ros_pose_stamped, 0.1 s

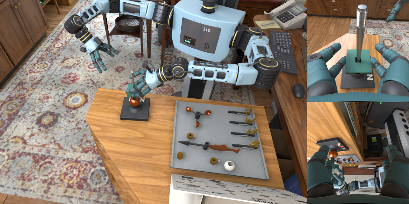R 428 -333 918, -14 63 -76, -98 -21 0, 112, tips 19 -66 131, 19 66 131, -19 66 131, -19 -66 131. L 528 -114 940, 37 -76 -53, -90 -45 1, 68, tips 18 42 131, 19 -42 131, -19 -33 133, -19 35 133. Base. Camera 1041 295 1584, -57 -34 -75, -52 85 1
right_pose: {position: {x: 0.4282, y: -0.3332, z: 0.9179}, orientation: {x: -0.731, y: 0.590, z: 0.267, w: 0.216}}
right_gripper: {position: 0.1117}
right_thumb: {thumb_x: 0.0186, thumb_y: -0.0659, thumb_z: 0.1311}
right_index: {index_x: 0.0186, index_y: 0.0657, index_z: 0.1312}
right_middle: {middle_x: -0.0186, middle_y: 0.0658, middle_z: 0.1312}
right_ring: {ring_x: -0.0186, ring_y: -0.0658, ring_z: 0.1312}
left_pose: {position: {x: 0.5276, y: -0.1141, z: 0.9401}, orientation: {x: 0.745, y: -0.458, z: 0.410, w: 0.259}}
left_gripper: {position: 0.0676}
left_thumb: {thumb_x: 0.0185, thumb_y: 0.0423, thumb_z: 0.1313}
left_index: {index_x: 0.0186, index_y: -0.0415, index_z: 0.1310}
left_middle: {middle_x: -0.0186, middle_y: -0.0327, middle_z: 0.1328}
left_ring: {ring_x: -0.0186, ring_y: 0.0346, ring_z: 0.1331}
base: {forward: 0.0000, left: 0.0000, turn_left: 0.000}

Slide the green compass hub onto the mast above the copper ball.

right_middle: {middle_x: -0.0186, middle_y: 0.0657, middle_z: 0.1312}
right_ring: {ring_x: -0.0186, ring_y: -0.0657, ring_z: 0.1312}
left_pose: {position: {x: 0.5279, y: -0.1138, z: 0.9109}, orientation: {x: 0.745, y: -0.458, z: 0.409, w: 0.259}}
left_gripper: {position: 0.0681}
left_thumb: {thumb_x: 0.0185, thumb_y: 0.0425, thumb_z: 0.1313}
left_index: {index_x: 0.0186, index_y: -0.0410, index_z: 0.1311}
left_middle: {middle_x: -0.0186, middle_y: -0.0192, middle_z: 0.1308}
left_ring: {ring_x: -0.0186, ring_y: 0.0207, ring_z: 0.1315}
base: {forward: -0.0001, left: 0.0000, turn_left: 0.000}
